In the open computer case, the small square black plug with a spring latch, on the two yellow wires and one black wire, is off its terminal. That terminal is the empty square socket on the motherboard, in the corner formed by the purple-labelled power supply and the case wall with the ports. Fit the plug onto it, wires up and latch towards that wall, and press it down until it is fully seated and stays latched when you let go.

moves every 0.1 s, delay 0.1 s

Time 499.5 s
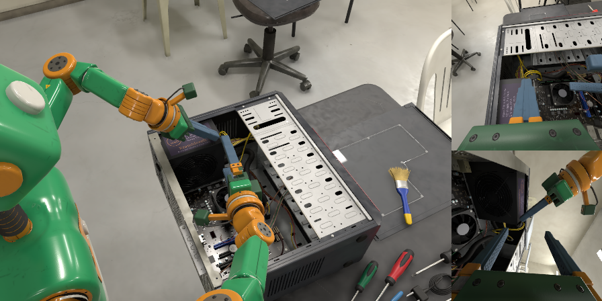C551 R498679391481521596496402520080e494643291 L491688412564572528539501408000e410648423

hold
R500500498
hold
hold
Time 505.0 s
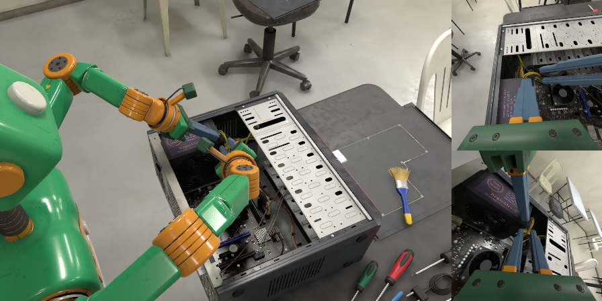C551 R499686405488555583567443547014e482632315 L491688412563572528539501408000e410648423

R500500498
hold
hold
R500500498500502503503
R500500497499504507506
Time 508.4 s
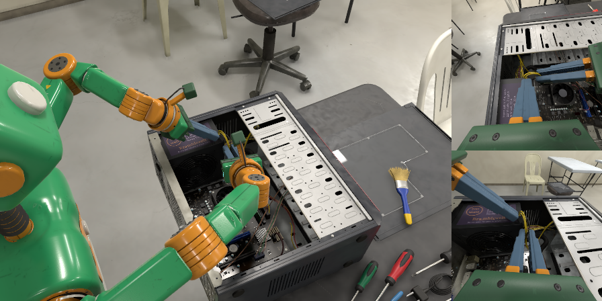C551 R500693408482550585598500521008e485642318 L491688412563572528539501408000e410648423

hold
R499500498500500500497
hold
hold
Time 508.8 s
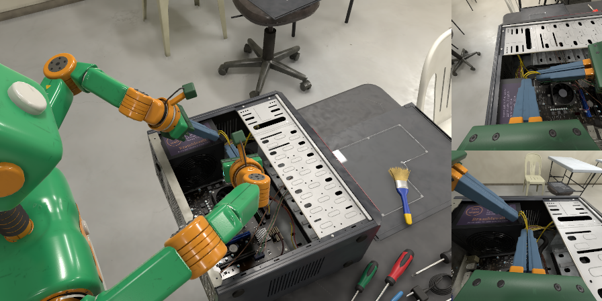C551 R500693408482550585598500521001e484642318 L491688412563572528539501408000e410648423

hold
hold
L498498498
L497495497
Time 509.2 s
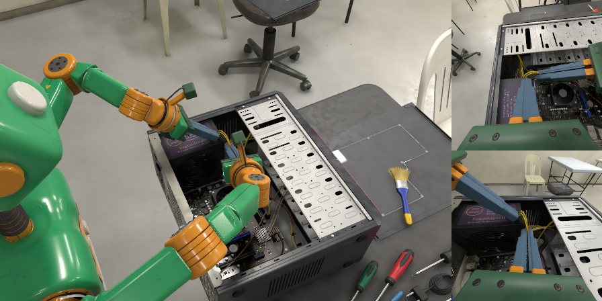C551 R500693408482550585598500521001e485642318 L491688412563572528539501408000e410648423

L495492497500501500500
R499499498 L493491496500503500508
R500497497 L492490494500507500500
R500495496 L492490493500512500505
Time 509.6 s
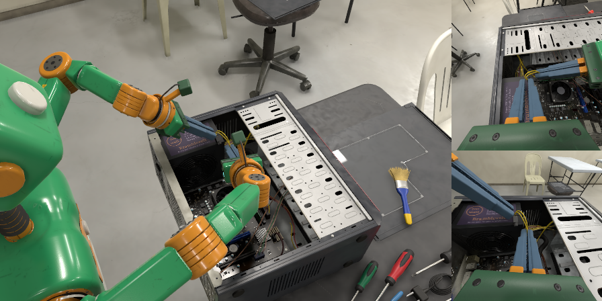C551 R500693408482550585598500521001e484642318 L489685411564572525536501407006e408648423

R500493494 L491490493501516500500
R501491493 L491490493501518500506
R501490493500500499500 L490491492500519500500
R501489492500499497500 L491491492500519500506
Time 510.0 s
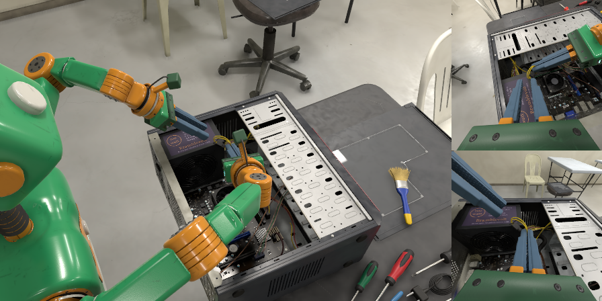C551 R501690406482550585598500521001e485639316 L485680409569572510512501401017e400649424

R500488492500498494500 L491490492500518500500
R499487492500497492500 L491490492500518500503
R499487493500496491500 L493492493500515500500
R499487493499496491500 L495495494500511500500
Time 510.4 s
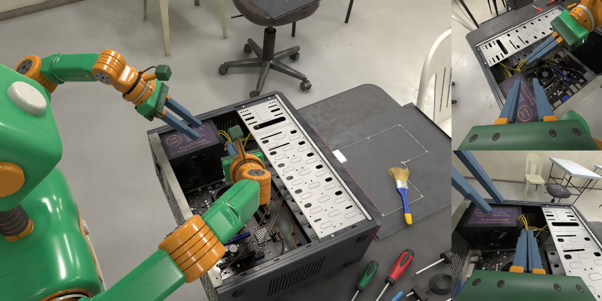C551 R501684403484552584597490524001e484634314 L481676406569572491486501401026e393650424

R499487492499496491500 L497497496
R499486492500496491500
R499486492500496491500
R499487493500496491500
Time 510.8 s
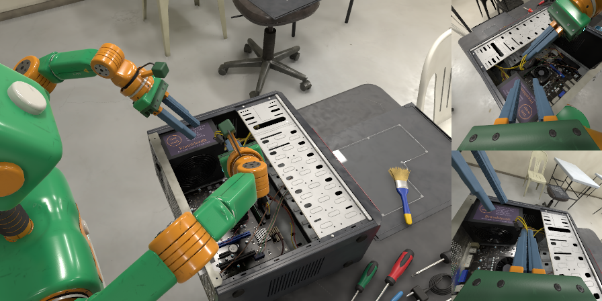C551 R501679401487555582593478530001e482628311 L480675405568572486479500402026e392650424

R499489494500497493500
R499492495500498495500
hold
hold
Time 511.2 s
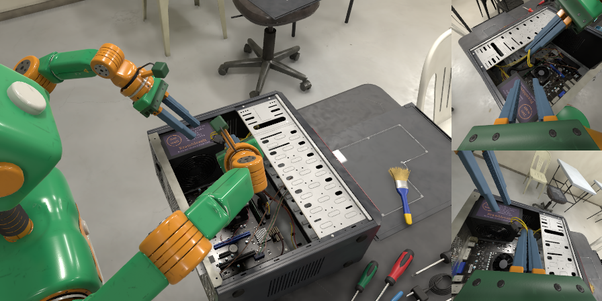C551 R501674399489557582589469533001e480624309 L480675405568572486479500402026e392650424

hold
hold
R499499498
L500500497
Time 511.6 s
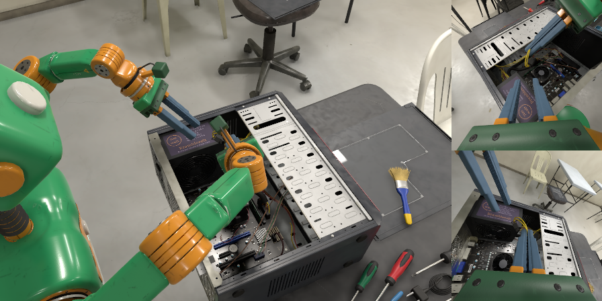C551 R501674399489557582589469533001e479624309 L480675405568572486479501402026e392650424

hold
hold
hold
hold
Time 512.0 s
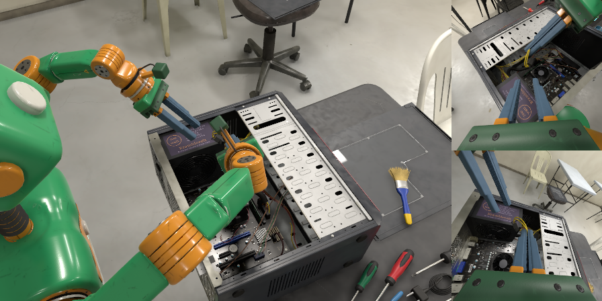C551 R501674399489557582589469533001e479624309 L480676405568572486479501402026e393650424

hold
hold
hold
R500499499500501501500 L500497499496498499500
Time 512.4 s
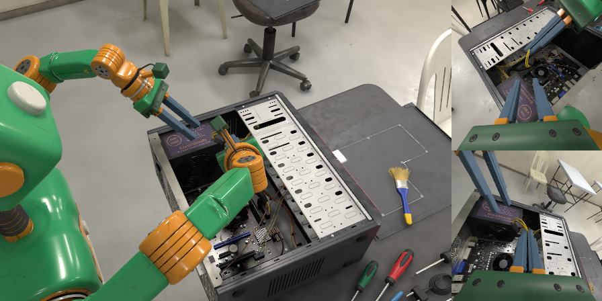C551 R501674399489557582589469533001e479624309 L480676405568572486479501402026e393650424

R500498500501502503500 L501495500491496497500
R501498501501503505500 L501493502486493496500
R501497502501505506500 L502492502481491496500
R501497502501505506500 L502491502479490495500
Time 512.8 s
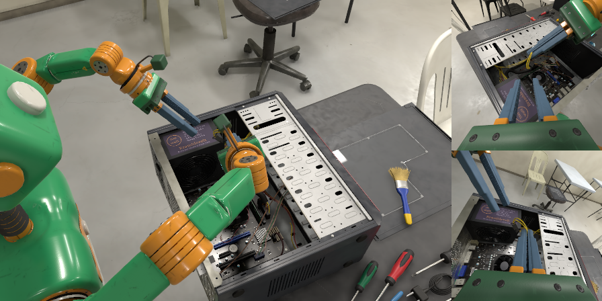C551 R501674400489555583592474530001e480624309 L481673406572567480487485402026e391651424

R501497502502505507500 L502490502480489495500
R502497501502505507500 L503491502480489495500
R502497501502505507500 L504491502479489495500
R501497502502505507500 L505493502479490495500
